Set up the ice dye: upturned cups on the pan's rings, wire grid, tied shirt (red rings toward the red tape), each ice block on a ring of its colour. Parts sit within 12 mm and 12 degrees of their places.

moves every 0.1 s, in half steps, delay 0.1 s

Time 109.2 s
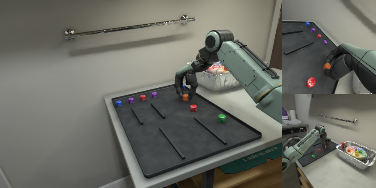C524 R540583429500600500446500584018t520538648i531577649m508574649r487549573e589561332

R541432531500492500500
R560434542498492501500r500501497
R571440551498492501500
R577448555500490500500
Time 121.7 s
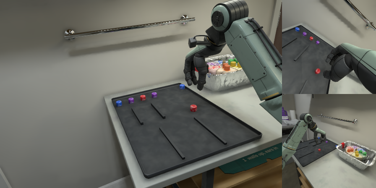C524 R544564410500600500478500598033t519530648i531582650m508582650r487548580e587563325

R500500500
R500510500e500510500
R502526499e500528500
R502538499e500540500
R501540502e498542501
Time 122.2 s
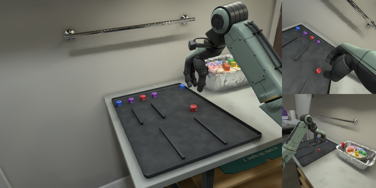C524 R544568410500600500478500597033t519530648i531582650m508582650r487548580e587568325

R501534502e499536503
R500518500e498520501
hold
hold
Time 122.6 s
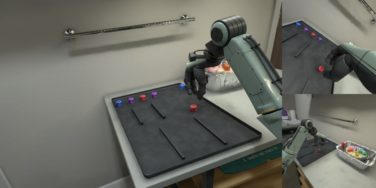C524 R544574410500600500478500597033t519530648i531582650m508582650r487548580e587573325

hold
hold
R496514501
R492528501
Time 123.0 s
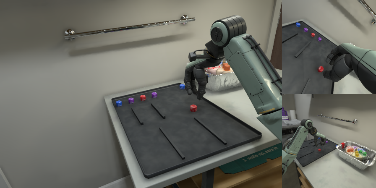C524 R544574410500600500478500597033t519530648i531582650m508582650r487548580e587573325

R492540501
R494548500
R496544499
R500536500t501502500i500497500m500498500
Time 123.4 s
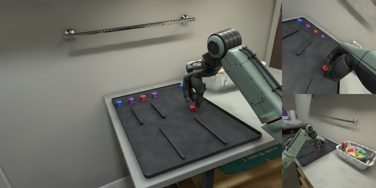C524 R543583410500600500478500597033t519530648i531582650m508582650r487548580e589574321

R500522500t501505500i500494500m500495500
R500512500
R500506500t500504500i500494500m500495500
Rt500503500m500496500
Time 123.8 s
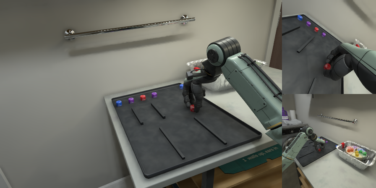C524 R542588410500600500478500597023t520535648i531576650m508577650r487548580e590575318

Rt500499500i499499500m500499500
Rt500503499i499498499m500499499r500500499
Rt500506499i499497499m500498499r500500496
Rt500506499
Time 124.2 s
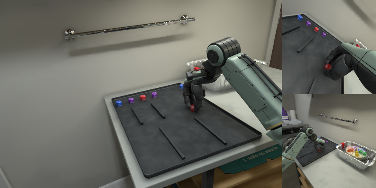C524 R542588410500600500478500597019t520536648i530574650m508575649r487548579e590575318

R500498500i500497499m500497499r500500496
R500486500t501505499i500496499m500496499r500500497
R501470502r500500497
R504452507500502500500m500497499r500500497
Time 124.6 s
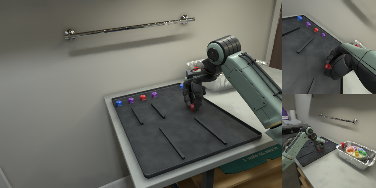C524 R542585410500600500478500597018t520537648i531573650m508575649r487548574e590575319

R511438515500504500500r500501497
R523430532500504500500
R536428552500506500500t500506498r500501497
R547438567499506498500
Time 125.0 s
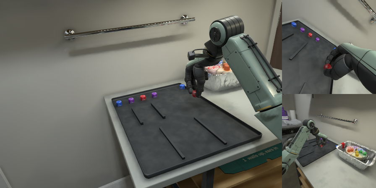C524 R546572416499600501481499598018t520537648i531573650m508574649r487549571e586572327

R551452574499504498500
R554462577500506500500r500502499
R558470580500506500500
R558476582500506500500
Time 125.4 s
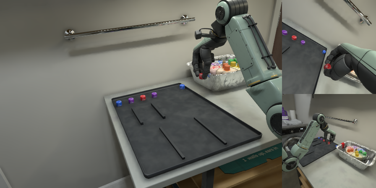C524 R558561432500600500485500599018t520537648i531573650m508574649r487551569e586566344

R558482582502506499500
R558486582502506499500
R556486583502506499500
R557488585502506499500
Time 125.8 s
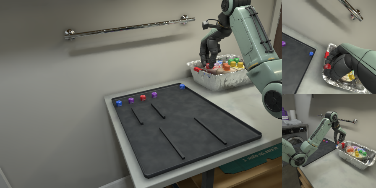C524 R573557453500600499490501599018t520537648i531573650m508574649r487551568e591556361

R559492584502506499500
R559494584
R556500581504506501500
R544516564
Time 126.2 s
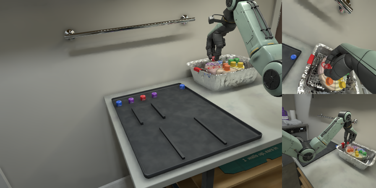C524 R584556470500600499493501600018t520537648i531573650m508574649r487551568e595549370

R529534543502504499500
R514542523
R502544506
R497534499
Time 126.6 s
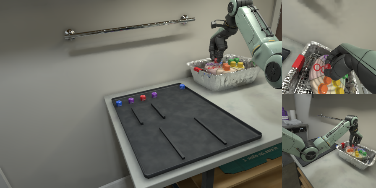C524 R590563478500600499495501600018t520537648i531573650m508574649r487551568e599546374

R497518499t501504499i499498499m500498499
R499508498t500501500i500499500m500499500
R500506500t500499500i500501500m500501500
hold
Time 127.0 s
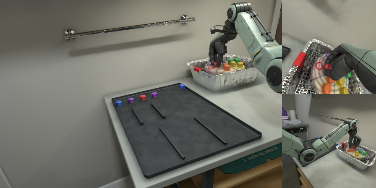C524 R590566478500600500495500600019t520536648i531573650m508575649r487551568e599548371

Rt500499500i500501500m500501500
Ri500501500m500501500
hold
R499496498
R497482499
R491470499i500503500m500501500r500498504
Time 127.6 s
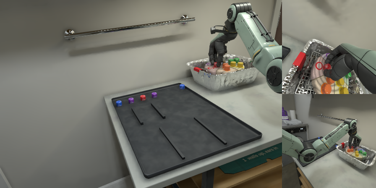C524 R590566478500600500495500600022t520535648i531575650m508576650r487551568e599548371

R469466489m500502500r500497507
R441470479t500499500i500503500m500502500r500497508
R417482472500498500500t500497500i500503500m500503500r500499507
R404494468i500503500m500503500
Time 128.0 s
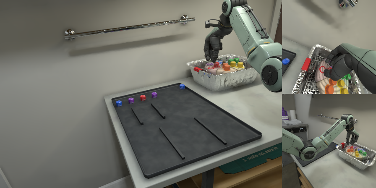C524 R580559475500600500495500600025t519534648i531578650m508578650r487548576e595547372

R398504466500498500500
R398508466500496500500r500500501
R399510468
R399514468
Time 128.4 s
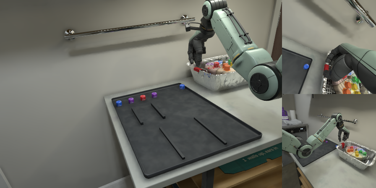C524 R558560467500600501493499600030t519532648i531581650m508581650r487548579e585549368

R398516466498498501500
R400514465
R400514465500498500500
R398514466500496500500
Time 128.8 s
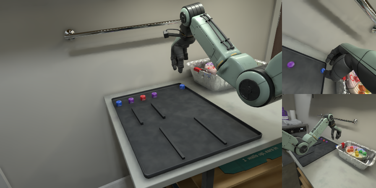C524 R535563460500600500492500600030t519532648i531581650m508581650r487548579e574550363

R399514468
R399514468
R400514465501498502500
R400514465
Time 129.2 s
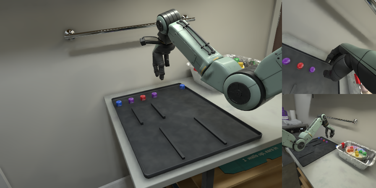C524 R513567452500600500491500600030t519532648i531581650m508581650r487548579e563549359

R401514467500498500500
R398514466500496500500
R399514468
R401514467501498502500
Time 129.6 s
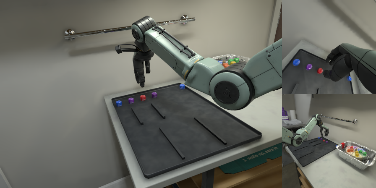C524 R490570444500600500489500599030t519532648i531581650m508581650r487548579e552545356

R410512468501498502500
R419512471
R436508479501498502500
R453506484
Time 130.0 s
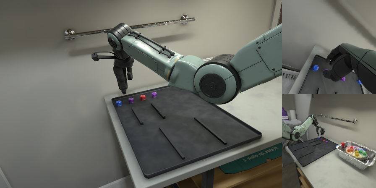C524 R471573438500600500488500599030t519532648i531581650m508581650r487548579e542539353

R476502491
hold
R500500500
hold
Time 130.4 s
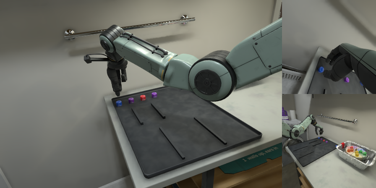C524 R466574436500600500487500599030t519532648i531581650m508581650r487548579e538536352

hold
hold
R498512501
R496526501
R496540501
